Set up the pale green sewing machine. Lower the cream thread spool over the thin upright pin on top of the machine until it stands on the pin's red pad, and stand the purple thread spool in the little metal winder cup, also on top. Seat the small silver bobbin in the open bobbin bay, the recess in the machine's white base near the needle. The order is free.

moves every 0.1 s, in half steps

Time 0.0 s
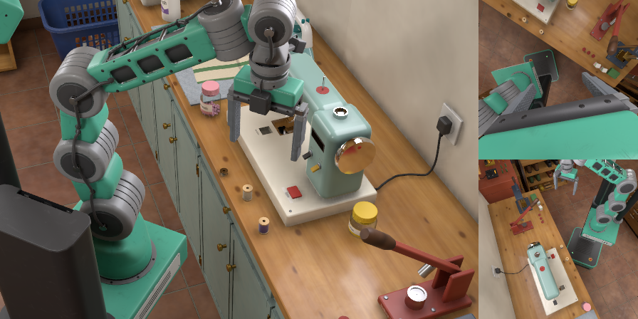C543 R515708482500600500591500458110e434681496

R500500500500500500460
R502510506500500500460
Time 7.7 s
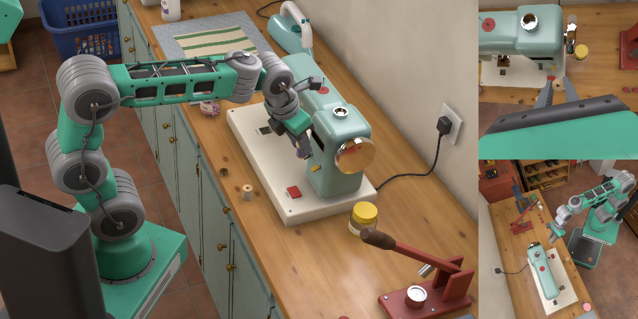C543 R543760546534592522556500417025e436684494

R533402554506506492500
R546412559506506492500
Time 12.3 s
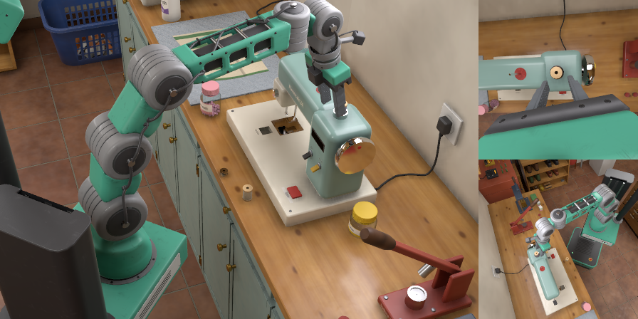C543 R560750566523597513551500414046e466689512

R396500470502492498500
R393518480504492498500
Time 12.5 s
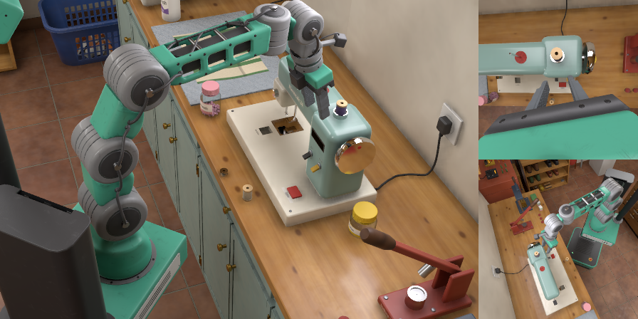C543 R549750563524596515553500415042e456686506

R396542504504490498500
R403556524504488496500
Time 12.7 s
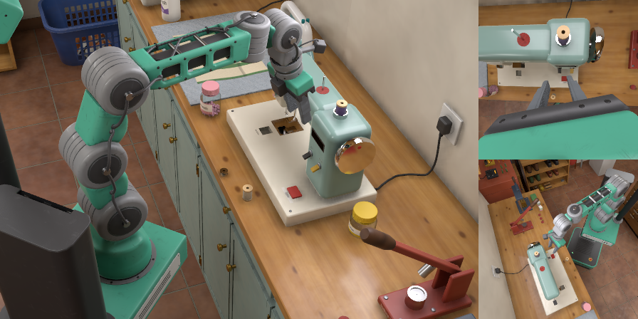C543 R539755564524595517556501417042e447684501

R410568537504486496500
R416574543504486496500
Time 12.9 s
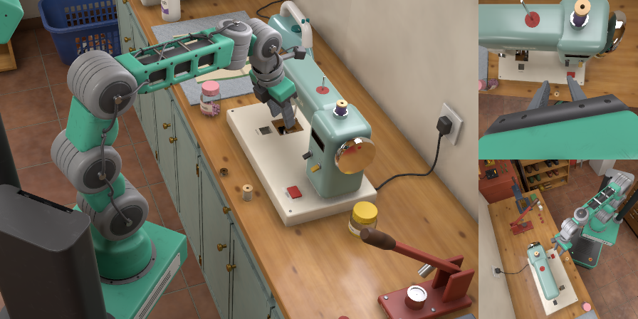C543 R530762568526595520560500420042e442684498

R422580545504486496500
R425582546506486496500
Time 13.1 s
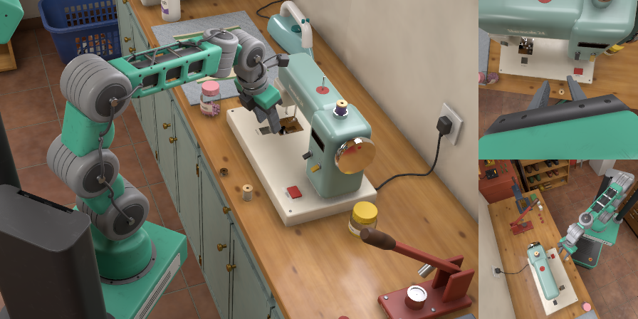C543 R523770572526594522564500423042e439684496

R429584546506486496500
R433586546506486496500
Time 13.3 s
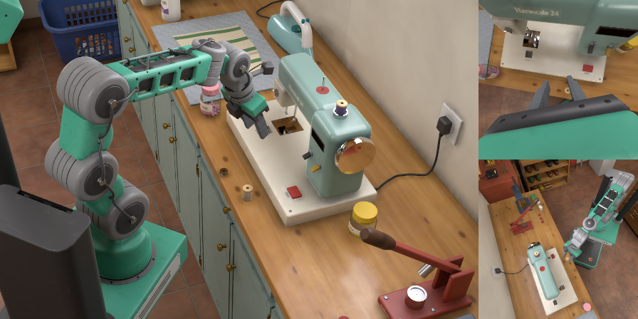C543 R516778577527593525567500426042e438685495

R434588544506486496500
R434590540506488496500
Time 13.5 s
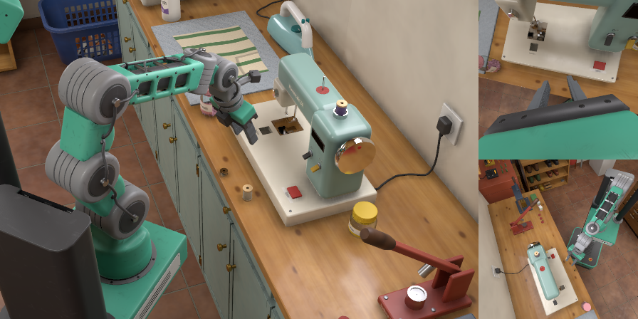C543 R509787581527592527570500429042e438686495

R432590532506488494500
R433590524506488496500
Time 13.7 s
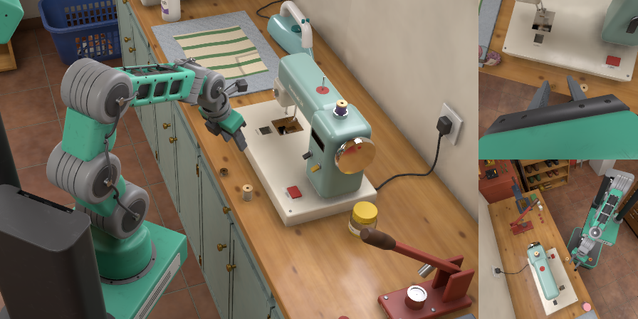C543 R503796584528591530573500432042e439686497

R443590515506490496500
R461586510504494498500
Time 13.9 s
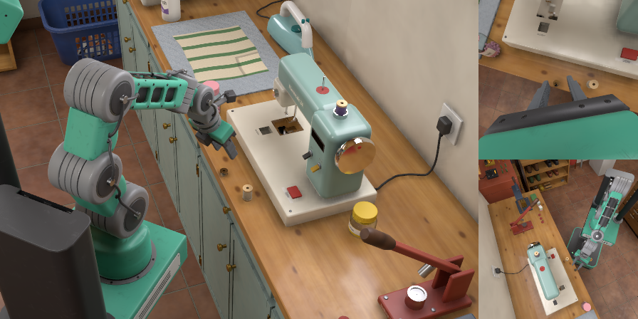C543 R497805585529590532575500434042e440687498

R479574509502496498500
R493560510502496500500
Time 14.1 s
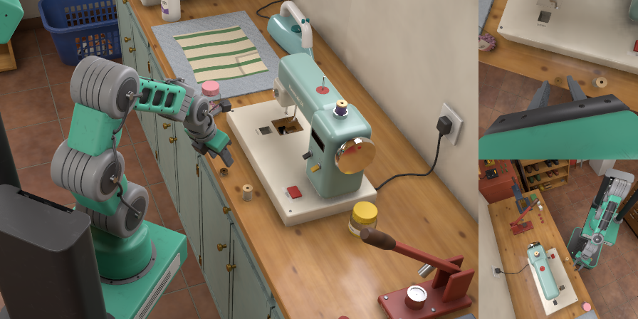C543 R496812586529590533576499435042e442688502

R499542510
R502528506
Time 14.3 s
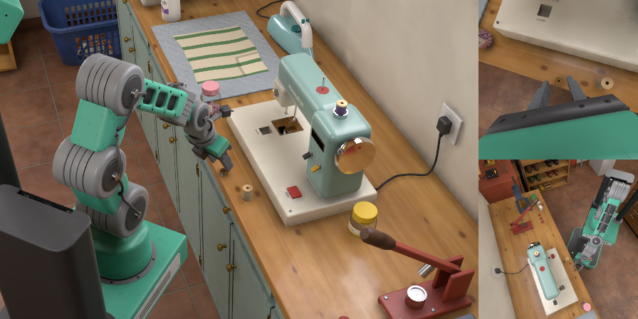C543 R496816587528590533576500435042e444690506

R502512504
R502506500
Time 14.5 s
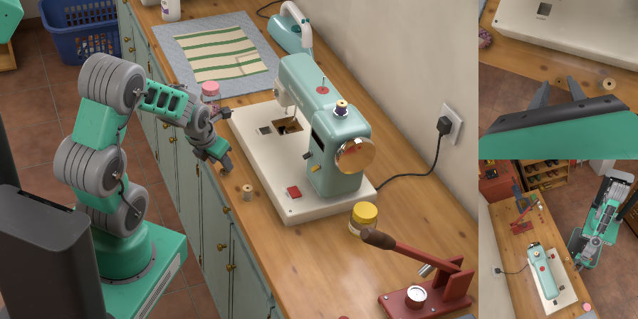C543 R496817587528590533576500435042e444690507

hold
hold
hold
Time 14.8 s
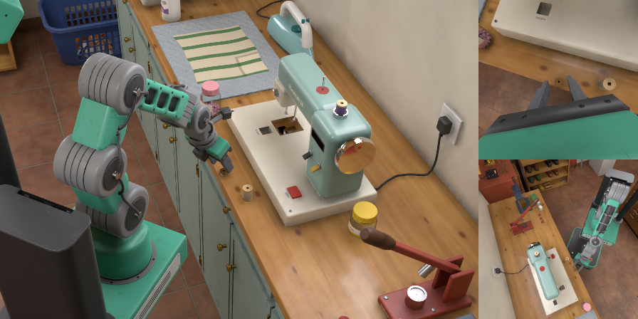C543 R496817587528590533576500435042e445690507

R504512504
R506524508500500500495
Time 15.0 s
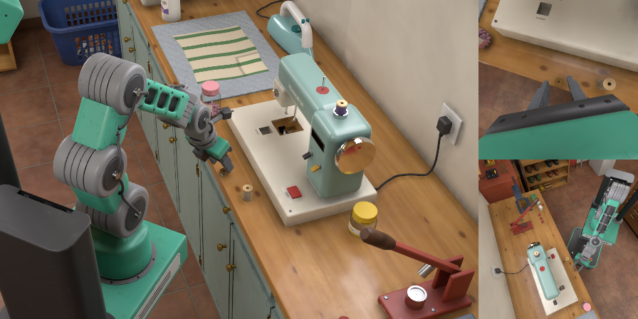C543 R496818588528590534576500435042e445690508

R509530510
R507524510500500500488
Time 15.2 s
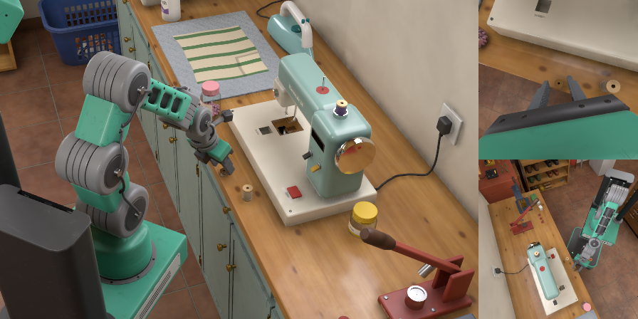C543 R497821589528590533576500435038e446691511

R504516506
R502510504
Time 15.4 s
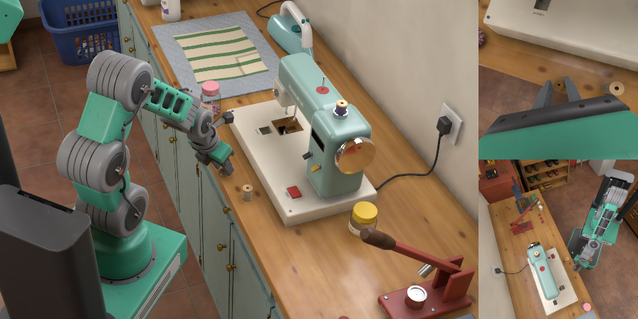C543 R497823589528590533576500435030e448692512

R502504502
hold
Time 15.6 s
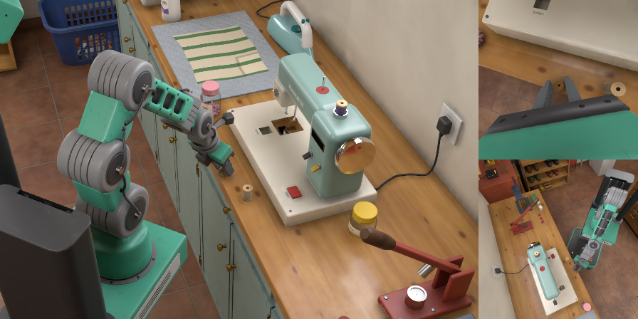C543 R498823590528590533576500435030e448692513

hold
R500500500500500500488
hold
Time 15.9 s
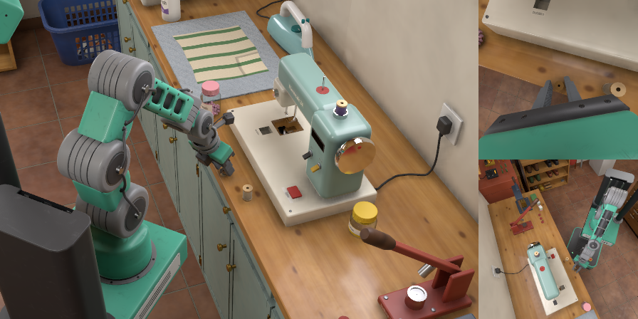C543 R498823590528590533576500435030e448692513

hold
hold
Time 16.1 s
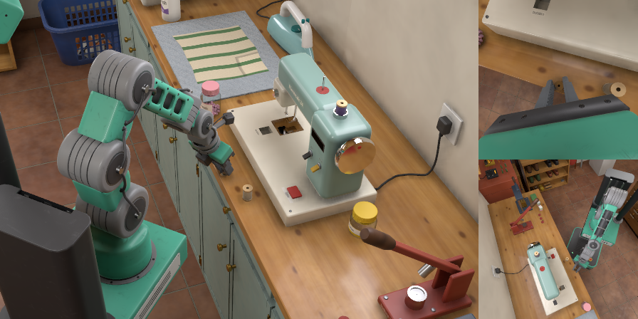C543 R498823590528590533576500435022e448692513

hold
hold
R500500500500500500494
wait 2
R502482502
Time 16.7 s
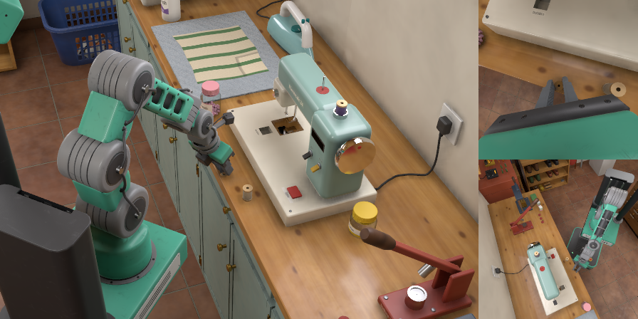C543 R498823590528590533576500435022e448692513

R504464506
R515446519500506500500
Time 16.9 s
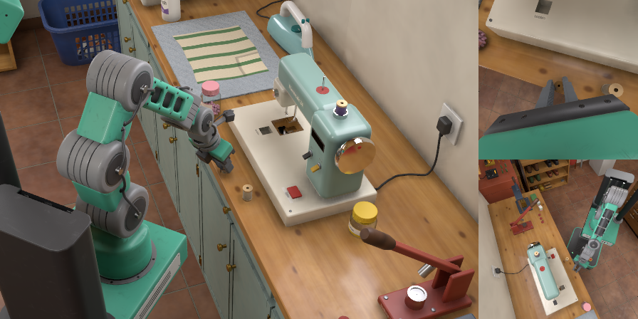C543 R498820590528590534576500436022e447691511

R528442532500514500500
R541448550500522500500
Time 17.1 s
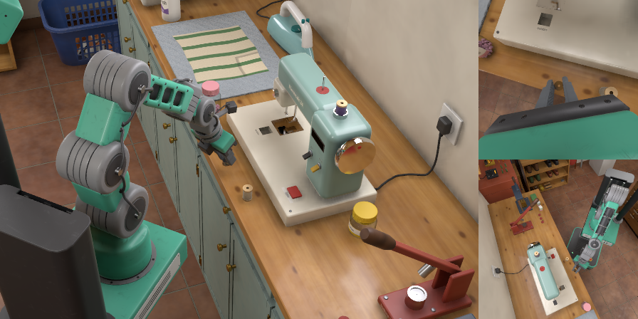C543 R500814593529590532574500432022e446691511

R545458557500528500500
R550468563500534500500
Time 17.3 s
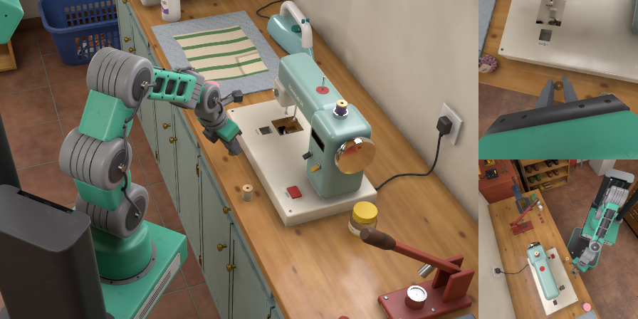C543 R505810598532590529567500426022e448691514

R554474565500536498500
R554482565500536498500
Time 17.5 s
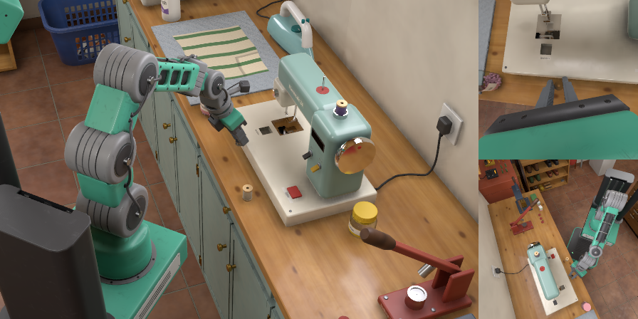C543 R510807605535590525558500418022e450693521

R556486565500534498500
R556492561500530500500
